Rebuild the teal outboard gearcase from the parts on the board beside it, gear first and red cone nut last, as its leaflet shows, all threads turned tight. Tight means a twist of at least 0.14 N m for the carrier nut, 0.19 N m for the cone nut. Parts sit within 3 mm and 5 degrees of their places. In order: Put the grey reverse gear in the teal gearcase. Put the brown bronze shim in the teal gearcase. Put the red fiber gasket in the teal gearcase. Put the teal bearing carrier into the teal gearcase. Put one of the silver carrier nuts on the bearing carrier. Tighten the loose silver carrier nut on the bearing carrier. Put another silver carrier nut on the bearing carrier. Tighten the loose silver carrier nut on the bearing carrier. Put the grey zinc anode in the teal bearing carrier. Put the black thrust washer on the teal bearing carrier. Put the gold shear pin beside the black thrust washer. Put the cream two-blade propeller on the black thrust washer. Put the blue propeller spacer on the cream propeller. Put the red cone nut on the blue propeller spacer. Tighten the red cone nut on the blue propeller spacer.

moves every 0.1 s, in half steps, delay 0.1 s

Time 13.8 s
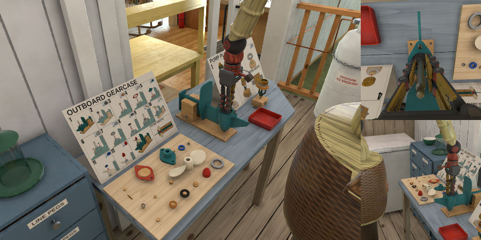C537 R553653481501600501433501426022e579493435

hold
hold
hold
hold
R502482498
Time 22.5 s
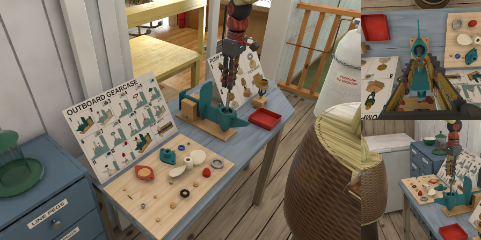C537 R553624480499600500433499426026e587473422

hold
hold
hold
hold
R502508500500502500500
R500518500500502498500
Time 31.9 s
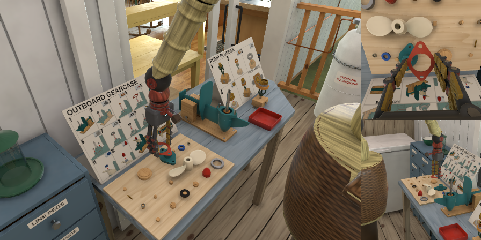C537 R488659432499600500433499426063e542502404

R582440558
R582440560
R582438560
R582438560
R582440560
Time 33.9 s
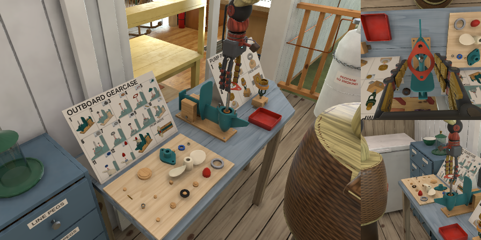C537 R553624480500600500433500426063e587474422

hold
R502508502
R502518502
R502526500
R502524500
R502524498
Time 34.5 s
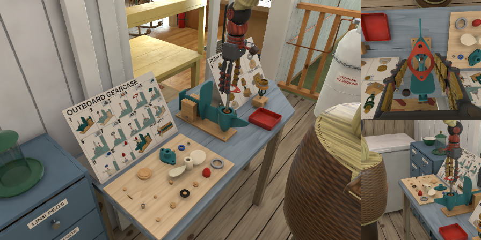C537 R553628481500600500433500426063e586477424

R502526498
R502534498
R503546497
R502558500
R502562500
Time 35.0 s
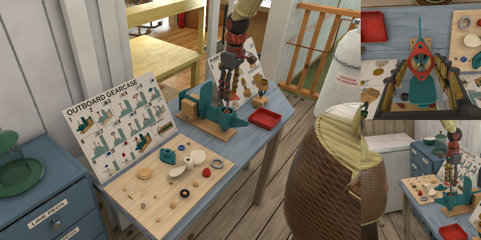C537 R553638481500600500433500426063e583484429

R503552497
R504538499
R504524499
R503520497
R502518498
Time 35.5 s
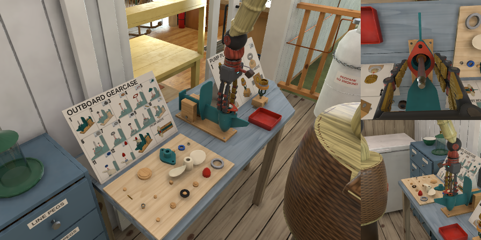C537 R553650481500600500433500426063e580491433

R502520498
hold
hold
hold
hold
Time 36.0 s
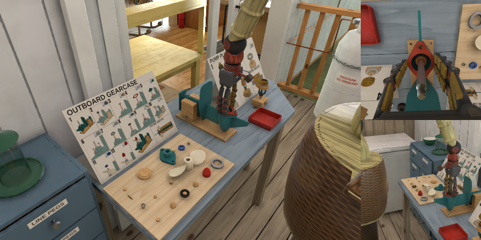C537 R553654481500600500433500426063e580494434

R502498500
R502498500500502500511
hold
hold
hold
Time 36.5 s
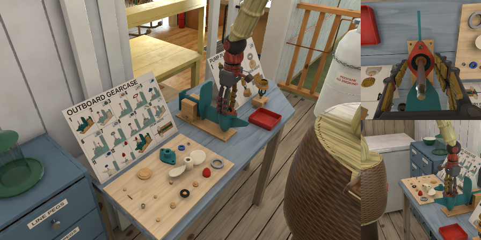C537 R553654481500600500433500426064e579494435

hold
hold
hold
hold
R502482500
R502456500
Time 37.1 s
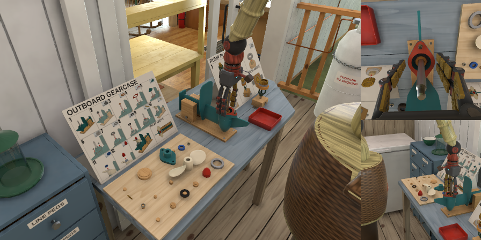C537 R553653481500600500433500426074e580493434

R502426500
R502406498
R502394498
R500388498
R481408488498502500500
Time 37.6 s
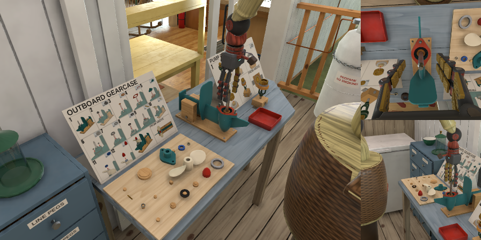C537 R553630480500600501433501426074e585477424

R450440468498504500500
R426480450498506498500
R414510443500508498500
R416534442500508500500
R420546443498508500500
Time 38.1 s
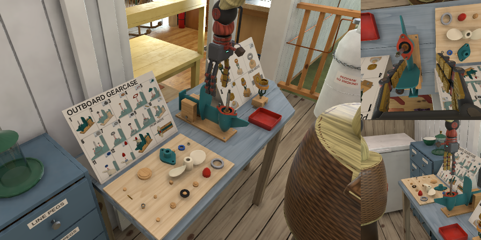C537 R535626469501600501428501430074e577476417

R427554448498508502500
R430558450498508502500
R432562449500508502500
R430562452500510502500
R430564452500510502500
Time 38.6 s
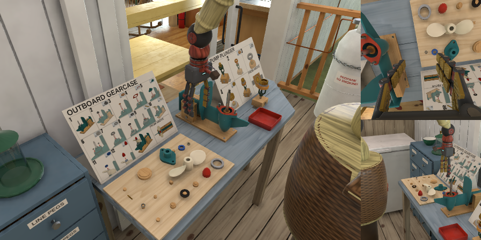C537 R515642456501600500423501436074e561487415

R428562452500508502500
R428562452500508502500
R430562452499508504500
R433564453499508504500
R437566456500506502500
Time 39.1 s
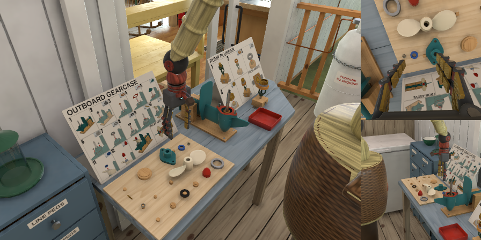C537 R496659444501600500418501442074e546503411

R452568465500506502500
R475568481
R495560495
R504548501
R504530501
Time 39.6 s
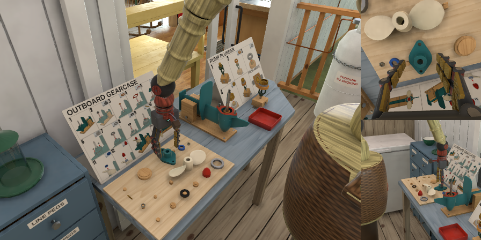C537 R489676439501600500417501444074e538518411

hold
hold
hold
hold
R504496499500500500460
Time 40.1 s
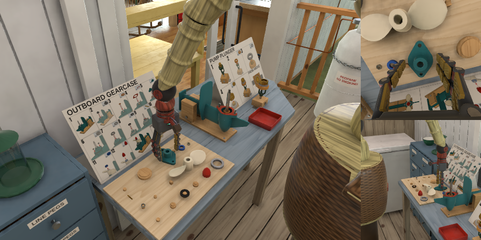C537 R489678439500600500417500444074e537519411

R504496499500500500460
R502496500500500500460
R502496500
R502496500500500500460
R504496499500500500467
hold
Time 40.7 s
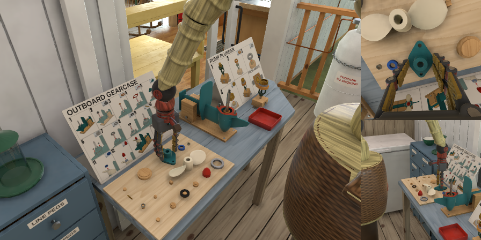C537 R489678439500600500417500444048e537519411

hold
hold
hold
hold
R502496500500500502495
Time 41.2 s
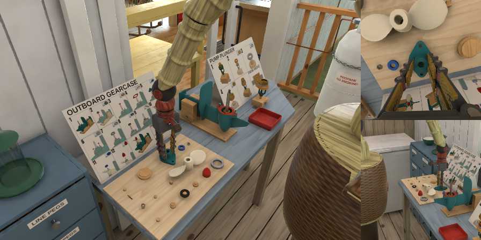C537 R489678439500600500417500444032e537519411

R502482500
R502456500
R514428507500498500500
R535410519500496500500
R554408533500494500500
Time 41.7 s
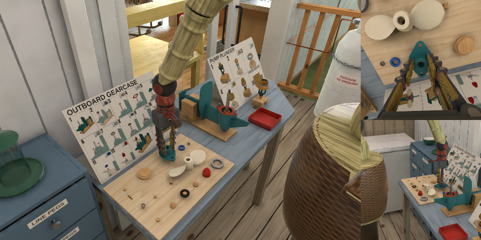C537 R491669440500600501418500443032e542508410

R566412543500492498500
R574420548500492498500
R576422547500492498500
R576422547500492498500
R576420547500490498500
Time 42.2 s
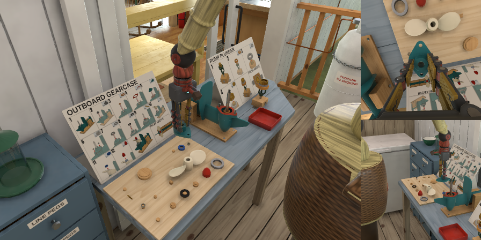C537 R508648451499600500422499438032e558490414

R576420547500490498500
R578420549500492498500
R576422549500492498500
R578424551500492498500
R581432552500490498500
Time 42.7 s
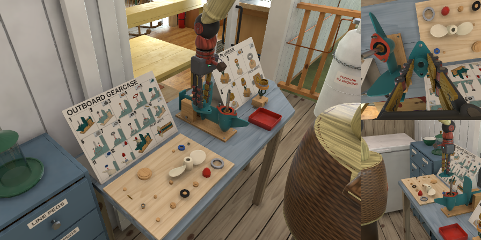C537 R527628464499600500427499432032e574476415

R587442555500490498500
R589458554500492498500
R585472555502494500500
R569488547502494498500
R547502531
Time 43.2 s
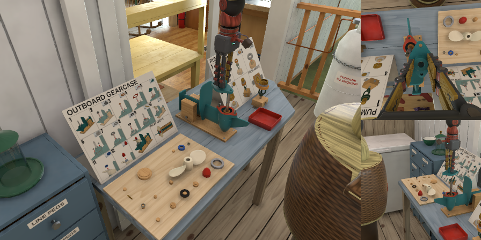C537 R548617477499600500431499427032e588470418

R526506515500496498500
R511504506
Re492498512
hold
hold
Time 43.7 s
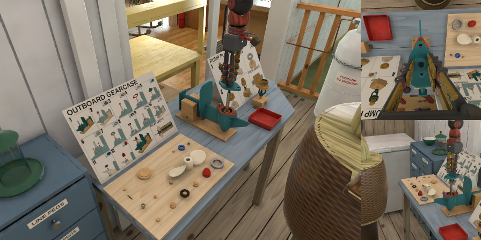C537 R553619481500600500433500426032e588471420

hold
hold
R503506497
R503516497502500500500
R503524497
R502524498
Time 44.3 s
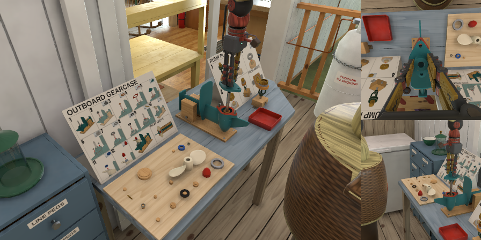C537 R553621481500600500433501426032e587473421

R502526498
R502528500
R504540499
R503552497
R502558500
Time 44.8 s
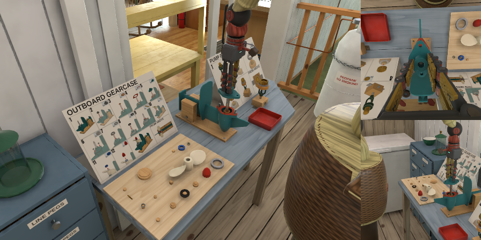C537 R553631480501600500433501426032e584479426

R502556498
R503544497
R502530500
R502520500
R503518497
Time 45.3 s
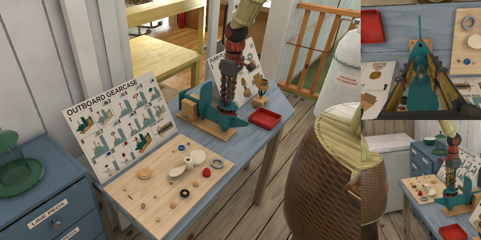C537 R553644480500600500433501426032e581486431

R502518498
R502518500
R502510500
hold
hold
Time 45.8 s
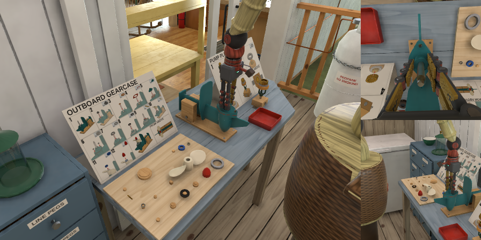C537 R553648480500600500433501426032e581489432

R503500497500500500511
hold
hold
hold
R502498500
hold
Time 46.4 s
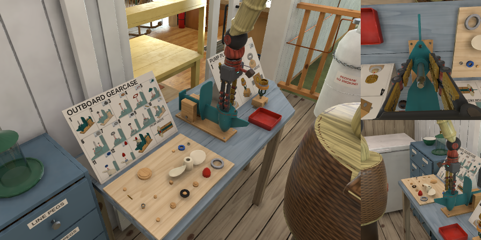C537 R553648480500600500433501426043e580489433

R502480500
R502454500
R502422500
R503402497
R496396489500498500500
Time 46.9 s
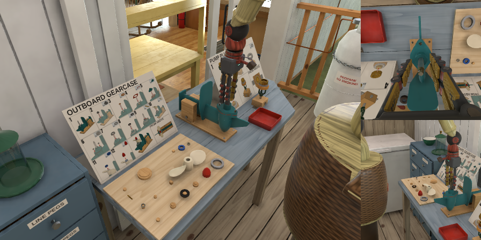C537 R553635480500600501433501426043e584480427

R480406474500494500500
R461440451498486498500
R442484429498480498500
R433520416498476498500
R432532412500474500500
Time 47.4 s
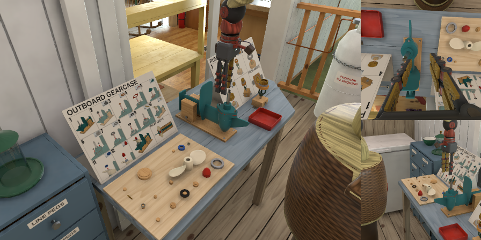C537 R542624467501600501443501418043e581472415

R433534414498472502500
R434534414498474502500
R437536415498474502500
R437538415498474502500
R434538414498474502500
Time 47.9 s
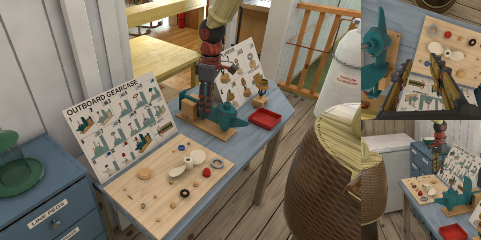C537 R524634445501600501464501407043e568477408

R434538414498474500500
R433536416498474502500
R435538416498474502500
R435536416498474502500
R435536416498474502500
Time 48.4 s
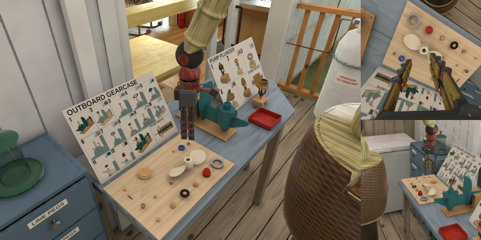C537 R506645424501600501486501401043e553485398

R435538416498474502500
R435538416498474502500
R433538416498474502500
R433536416498474502500
R435536416498474502500
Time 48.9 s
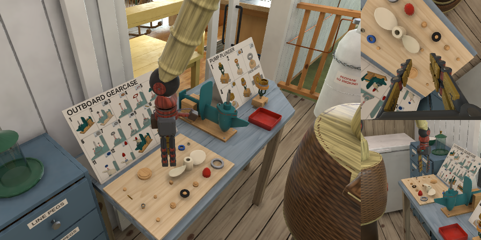C537 R489655402501600501509500400043e540495386

R434536414498474502500
R437536417498474502500
R440534423498476502500
R453532441498480502500
R472530463498488502500
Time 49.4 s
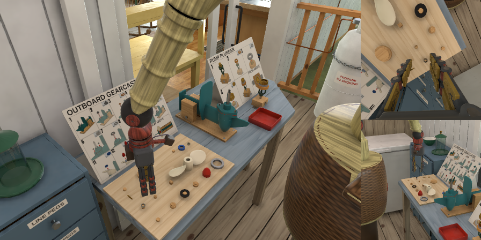C537 R472665383501600501530500405043e530507374

R490524484
hold
R502500500
hold
hold
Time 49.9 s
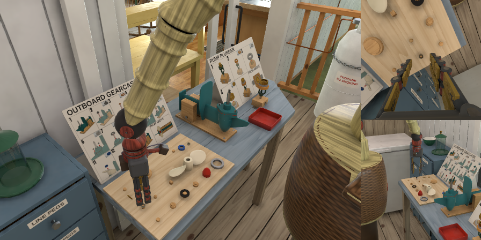C537 R471668381500600500532500405043e528510373

hold
R502514500500500500479
R502532500
R502546500502502500500
R500544500
R502536500
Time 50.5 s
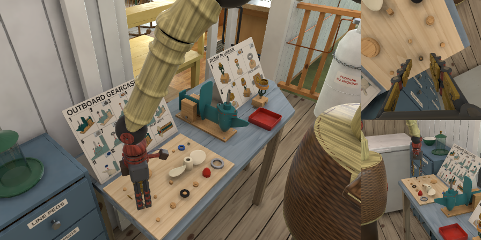C537 R470676381501600500531500405040e525518373

R504524499
R504510499
hold
hold
hold
